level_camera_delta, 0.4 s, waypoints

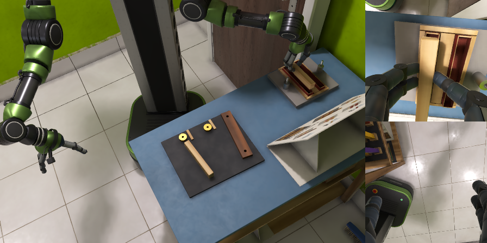R -532 987 542, 0 100 -2, -92 -1 -40, 126, tips 0 -75 146, 12 74 147, -12 74 147. L 344 1025 937, -4 100 -4, 89 5 45, 15, tips 0 16 145, 12 -16 147, -12 -16 147. Base. Camera 1122, -9 82 56, 99 11 0

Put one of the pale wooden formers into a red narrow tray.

R500500500 L505519502500500499485t500484494i500515494m500512495 B500500500
